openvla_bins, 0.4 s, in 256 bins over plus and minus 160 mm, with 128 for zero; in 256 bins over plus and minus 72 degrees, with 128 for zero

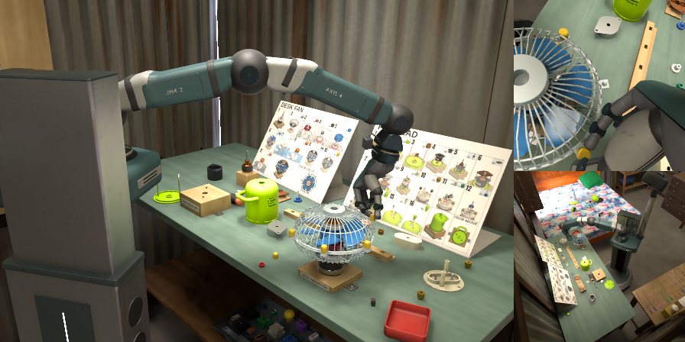R 270 108 1105, 4 96 -26, -40 25 88, 9, tips 18 16 125, 21 41 116, 5 40 64. Base. Camera 615, 0 -94 -33

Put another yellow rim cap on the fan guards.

128 134 130 128 128 128 18 128 128 128 128 128 128 128 128 128 128 128 128
